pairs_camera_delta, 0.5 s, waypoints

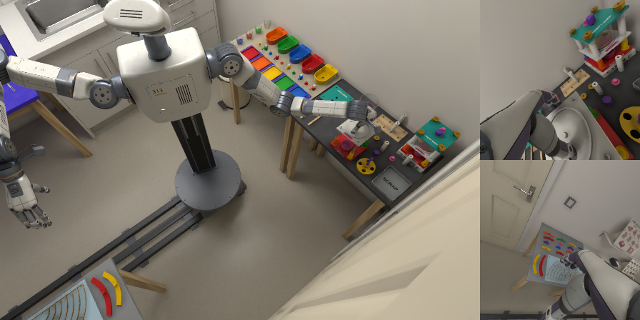R -621 150 950, 6 47 88, 30 83 -46, 96, tips 15 -12 123, 21 106 124, 4 106 125, -13 107 122, -28 104 102. L 542 -153 1319, 3 42 91, -80 55 -23, 77, tips 15 0 125, 23 -92 125, 6 -92 125, -10 -43 56, -22 -42 51. Base. Camera 1276, -6 -47 -88

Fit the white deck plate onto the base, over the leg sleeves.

R: position x=+0 y=+0 z=+0 | L: position x=+1 y=+14 z=+25 grip=-15 thumb thumb_x=+0 thumb_y=-13 thumb_z=+1 index index_x=+0 index_y=+7 index_z=+0 middle middle_x=+0 middle_y=+5 middle_z=+0 ring ring_x=+0 ring_y=+1 ring_z=+0 little little_x=+0 little_y=+0 little_z=+0 | base forward=+0 left=+0 turn_left=+0.0
